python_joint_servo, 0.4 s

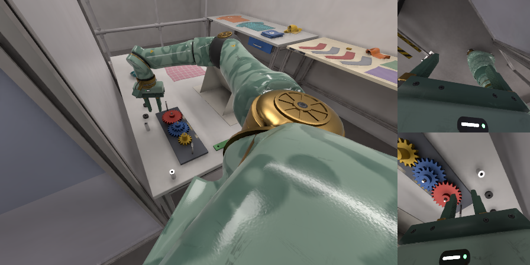R joints 99 60 -103 79 -116 95 49, 517 -436 966, 0 -1 -100, 86 52 -1, 34. L joints -12 133 6 111 146 -74 43, 410 389 1099, 0 -1 -100, 0 -100 1, 110. Torso joints 347. Base. Head -62 48. Camera 100 -70 1382, 31 -59 -74, -88 -47 0
right.servo_j([1.724, 1.050, -1.806, 1.387, -2.019, 1.658, 0.860])
right.gripper.move(0.034)
left.servo_j([-0.204, 2.320, 0.110, 1.944, 2.555, -1.291, 0.747])
left.gripper.move(0.110)
torso.move(0.347)
base.move(0.000, 0.000, 0.000)
head.move(-1.083, 0.838)

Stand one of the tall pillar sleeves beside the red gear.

right.servo_j([1.708, 1.010, -1.790, 1.360, -2.021, 1.660, 1.180])
left.servo_j([-0.202, 2.320, 0.110, 1.944, 2.556, -1.293, 0.747])
